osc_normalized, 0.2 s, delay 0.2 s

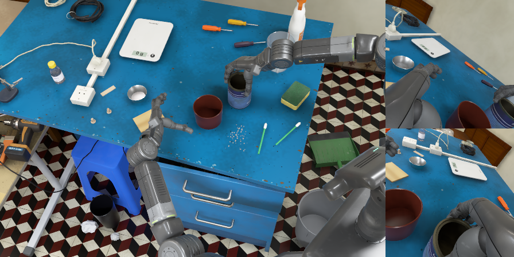R 607 -252 999, 6 27 -96, 100 1 7, 73, tips 15 1 126, 22 86 126, 4 92 125, -13 91 122, -27 87 110. L 659 -33 1024, -22 -89 -41, -97 24 0, 96, tips 15 36 106, 21 -130 106, 4 -130 108, -12 -131 104, -30 -124 85. Camera 32 444 2104, 43 -35 -83, -72 -69 -7

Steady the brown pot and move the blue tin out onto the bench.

[0.002, 0.004, 0.087, 0.000, 0.000, 0.000, -0.99, 0.000, -0.064, -0.013, -0.006, 0.078, -0.006, 0.000, 0.071, 0.000, 0.006, 0.079, 0.000, 0.000, 0.072, -0.029, 0.000, 0.000, 0.000, 0.000, 0.000, 0.000, -1.00, 0.000, 0.000, 0.000, 0.000, 0.000, 0.000, 0.000, 0.000, 0.000, 0.000, 0.000, 0.000, 0.000, 0.000, 0.000]
